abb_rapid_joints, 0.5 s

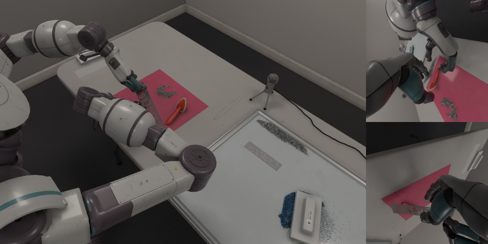R joints 110 14 -85 127 28 -105 -24, 619 113 118, 84 -41 -35, 11 77 -63, 44, tips 21 25 153, 30 90 155, 6 91 154. L joints 108 66 -62 124 96 -59 -62, 669 182 187, 57 -6 -82, 23 97 10, 56, tips 21 -20 153, 30 -96 155, 6 -96 154. Torso joints 273. Camera 250 -605 967, 41 48 -77, 75 -67 -2
T_ROB_R: MoveAbsJ [110.0,14.2,-84.6,127.2,27.7,-104.9,-23.8], vmax, fine, tool0;
T_ROB_R: g_MoveTo 44.5;
T_ROB_R: Set_thumb [21.3,25.4,153.0];
T_ROB_R: Set_index [30.0,90.0,154.7];
T_ROB_R: Set_middle [5.7,90.6,154.5];
T_ROB_L: MoveAbsJ [108.3,66.3,-61.6,124.0,96.4,-59.5,-62.1], vmax, fine, tool0;
T_ROB_L: g_MoveTo 56.3;
T_ROB_L: Set_thumb [21.1,-19.6,153.3];
T_ROB_L: Set_index [30.3,-96.4,154.6];
T_ROB_L: Set_middle [5.9,-96.2,154.4];
Set_torso [273.2];

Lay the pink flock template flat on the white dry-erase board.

T_ROB_R: MoveAbsJ [110.5,16.2,-85.0,126.1,28.0,-102.7,-25.4], vmax, fine, tool0;
T_ROB_R: g_MoveTo 32.5;
T_ROB_R: Set_thumb [21.6,30.9,153.5];
T_ROB_R: Set_index [30.0,82.8,155.2];
T_ROB_R: Set_middle [5.7,84.7,154.8];
T_ROB_L: g_MoveTo 55.7;
T_ROB_L: Set_thumb [21.1,-19.8,153.3];
T_ROB_L: Set_index [29.8,-96.7,154.6];
T_ROB_L: Set_middle [5.9,-96.2,154.5];
